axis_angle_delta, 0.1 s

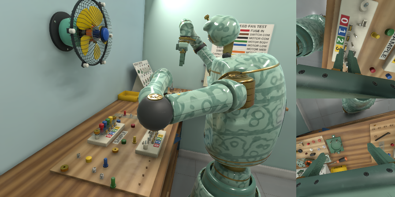R 333 -250 322, 0 0 -100, 0 100 0, 110. L 380 170 82, 1 0 -100, 100 0 1, 12. Base. Camera 250 873 426, 23 -93 -30, -96 -26 6

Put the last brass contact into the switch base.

right position: 0.0 0.0 0.0
left position: -0.4 -2.1 1.3; rotation: -0.11 0.20 0.97 2.3
base: 0.0 0.0 0.0
